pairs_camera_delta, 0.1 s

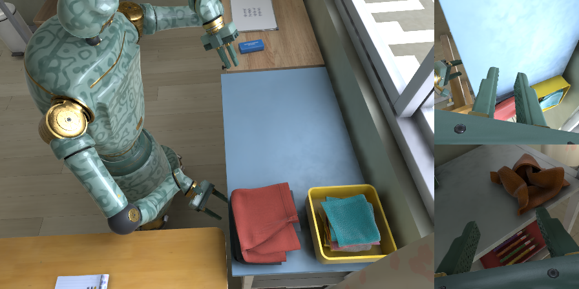R 21 248 1143, 83 55 12, -43 76 -50, 66. L 49 -273 995, 43 76 48, 83 -13 -55, 20. Base. Camera 1695, -6 -55 -83

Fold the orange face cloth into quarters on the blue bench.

R: position x=+11 y=+24 z=+2 rotation rx=-2.0 ry=+5.4 rz=-1.0 | L: position x=+0 y=+0 z=+0 | base forward=+0 left=+0 turn_left=+0.0
